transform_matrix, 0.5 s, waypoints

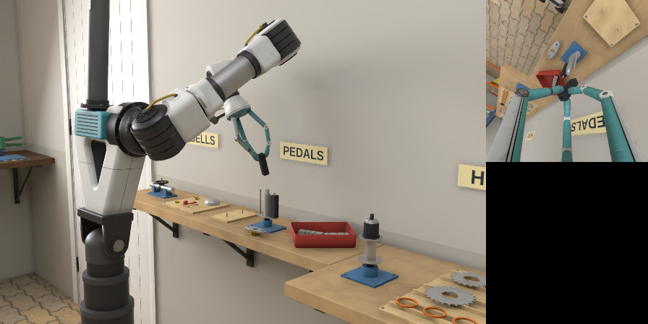R 492 -103 223, 12 -49 -87, 99 13 6, 15, tips 0 -15 199, 7 5 198, -15 9 199. Camera -689 -1216 469, 70 70 -16, 71 -71 0
matrix: -0.084 0.989 0.122 0.492 0.864 0.133 -0.486 -0.103 -0.497 0.065 -0.865 0.223; gripper: 0.015; thumb: 0.000 -0.015 0.199; index: 0.007 0.005 0.198; middle: -0.015 0.009 0.199

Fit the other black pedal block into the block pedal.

matrix: -0.505 0.863 0.023 0.493 0.735 0.444 -0.513 -0.096 -0.453 -0.242 -0.858 0.189; gripper: 0.000; thumb: 0.000 -0.007 0.197; index: 0.001 0.002 0.196; middle: -0.005 0.001 0.195
